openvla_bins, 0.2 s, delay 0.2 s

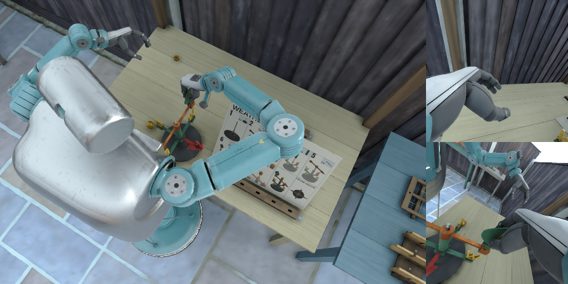R -85 -165 1162, -13 42 90, -76 -62 18, 0, tips 16 39 124, 25 50 125, 7 54 125. L -266 -348 1205, 70 52 48, -41 85 -32, 48, tips 15 -15 124, 24 -78 125, 6 -78 125. Base. Camera 1266, -1 -35 -94

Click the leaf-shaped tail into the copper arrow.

128 128 128 128 128 128 1 128 128 128 128 128 128 128 128 128 128 128 128 128 128 128 128 128 128 128 128 128 128 128 128 128 128 128 128
